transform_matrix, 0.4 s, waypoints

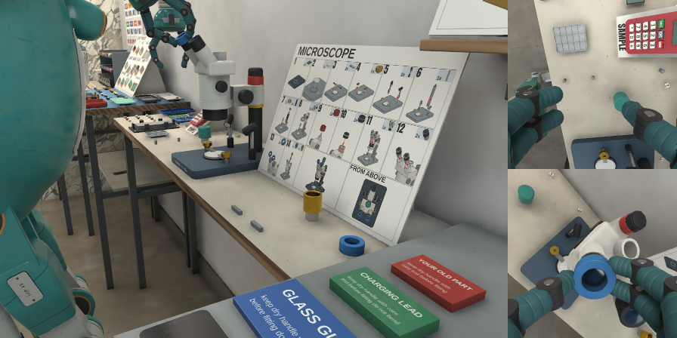R 363 25 305, 62 0 -79, 62 -62 48, 26, tips 0 -22 144, 12 21 146, -12 21 146. L 427 294 229, -1 0 -100, 98 -17 -1, 51, tips 0 35 146, 12 -34 146, -12 -33 146. Base. Camera 35 -898 305, 46 83 -31, 87 -49 0
right matrix: 0.491 0.616 0.615 0.363 0.783 -0.622 -0.001 0.025 0.382 0.482 -0.788 0.305; gripper: 0.026; thumb: 0.000 -0.022 0.144; index: 0.012 0.021 0.146; middle: -0.012 0.021 0.146
left matrix: 0.174 0.985 -0.010 0.427 0.985 -0.174 0.004 0.294 0.003 -0.011 -1.000 0.229; gripper: 0.051; thumb: 0.000 0.035 0.146; index: 0.012 -0.034 0.146; middle: -0.012 -0.033 0.146
base: 0.000 0.000 0.000

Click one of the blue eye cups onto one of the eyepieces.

right matrix: 0.495 0.617 0.612 0.361 0.783 -0.622 -0.006 0.024 0.377 0.482 -0.791 0.307; gripper: 0.012; thumb: 0.000 0.006 0.132; index: 0.012 -0.004 0.136; middle: -0.012 -0.003 0.137
left matrix: 0.174 0.985 -0.010 0.429 0.985 -0.174 0.004 0.294 0.002 -0.010 -1.000 0.229; gripper: 0.052; middle: -0.012 -0.034 0.146
